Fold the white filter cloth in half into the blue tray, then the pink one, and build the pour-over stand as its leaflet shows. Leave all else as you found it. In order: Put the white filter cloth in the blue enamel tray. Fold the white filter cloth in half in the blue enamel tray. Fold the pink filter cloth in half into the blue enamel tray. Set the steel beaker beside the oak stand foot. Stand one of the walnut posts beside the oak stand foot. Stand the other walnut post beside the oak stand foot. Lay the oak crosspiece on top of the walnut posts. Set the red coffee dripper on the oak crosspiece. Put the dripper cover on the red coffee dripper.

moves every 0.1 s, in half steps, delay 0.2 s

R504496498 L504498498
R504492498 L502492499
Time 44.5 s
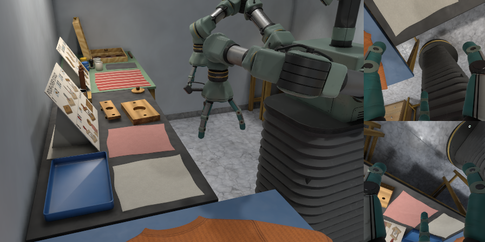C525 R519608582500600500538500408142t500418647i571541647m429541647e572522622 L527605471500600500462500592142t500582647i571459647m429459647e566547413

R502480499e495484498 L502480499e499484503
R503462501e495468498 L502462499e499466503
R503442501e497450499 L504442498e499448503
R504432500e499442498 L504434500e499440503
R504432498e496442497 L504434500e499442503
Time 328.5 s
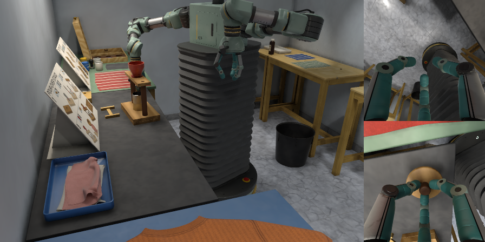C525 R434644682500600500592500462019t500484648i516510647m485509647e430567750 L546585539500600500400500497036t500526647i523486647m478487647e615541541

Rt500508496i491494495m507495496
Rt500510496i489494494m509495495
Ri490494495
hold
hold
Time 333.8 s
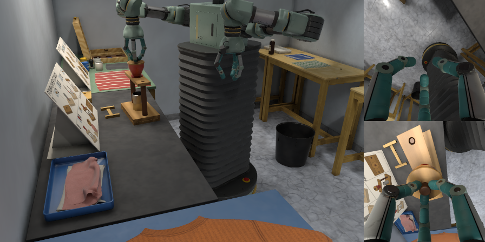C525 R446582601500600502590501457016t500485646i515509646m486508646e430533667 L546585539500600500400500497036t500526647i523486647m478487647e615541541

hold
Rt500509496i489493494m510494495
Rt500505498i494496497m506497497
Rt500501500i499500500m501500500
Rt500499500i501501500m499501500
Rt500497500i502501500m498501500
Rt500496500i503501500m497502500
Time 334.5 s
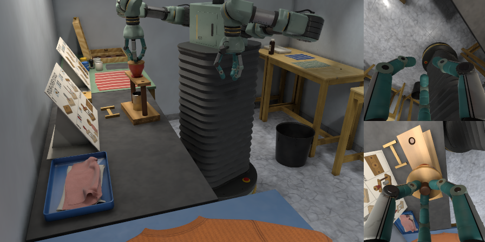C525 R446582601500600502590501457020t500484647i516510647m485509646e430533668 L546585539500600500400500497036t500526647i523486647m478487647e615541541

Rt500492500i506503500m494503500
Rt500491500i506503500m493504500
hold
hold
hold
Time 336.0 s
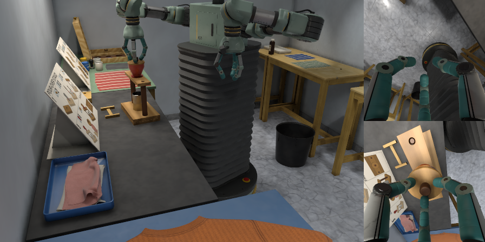C525 R446582601500600502590501457038t500473647i523513647m477514646e430533668 L546585539500600500400500497036t500526647i523486647m478487647e615541541

R477436607497500499500t500476500i522512500m479512500
R466454646
R462468664t500492499
R462478669
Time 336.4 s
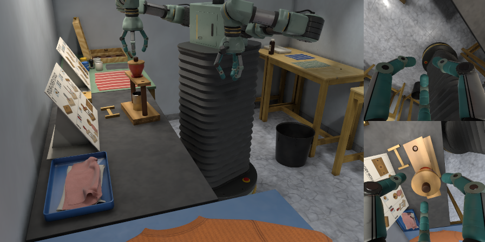C525 R444572611499600502590501457089t500446647i545526647m455526647e426526681 L546585538500600500400500497036t500526647i523486647m478487647e615541541

R463482662499500498500
R470486645
R475488619
R484492578500500500500
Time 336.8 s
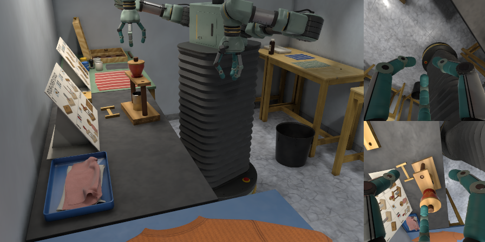C525 R437568637500600500590500457099t500442646i550529647m450529647e422526707 L546585539500600500400500497036t500526647i523486647m478487647e615541541

R492496540
R498498514
hold
R501498502
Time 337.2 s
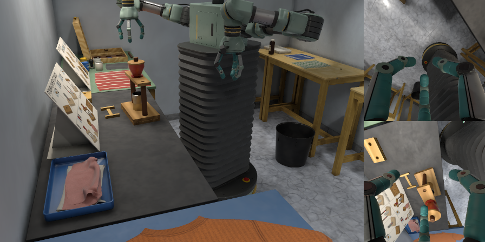C525 R435567650500600499590500457100t500442646i550529647m450529647e422526717 L546585539500600500400500497036t500526647i523486647m478487647e615541541

hold
hold
hold
hold
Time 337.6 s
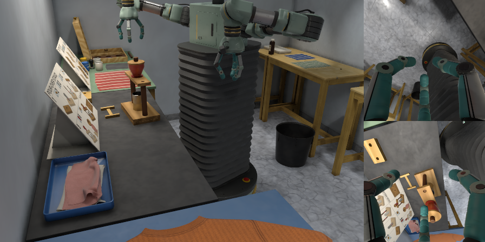C525 R435567650500600500590500456100t500442646i550529647m450529647e422526717 L546585539500600500400500497036t500526647i523486647m478487647e615541541

hold
hold
hold
hold
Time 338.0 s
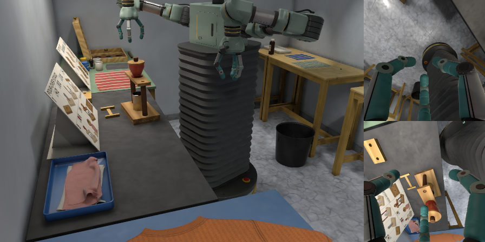C525 R435567650500600500590500456100t500442646i550529647m450529647e422526717 L546585539500600500400500497036t500526647i523486647m478487647e615541541

hold
hold
hold
hold
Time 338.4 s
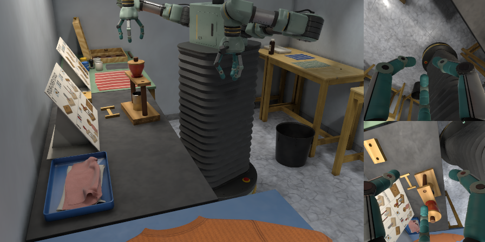C525 R435567650500600500590500456100t500442646i550529647m450529647e422526717 L546585539500600500400500497036t500526647i523486647m478487647e615541541

done
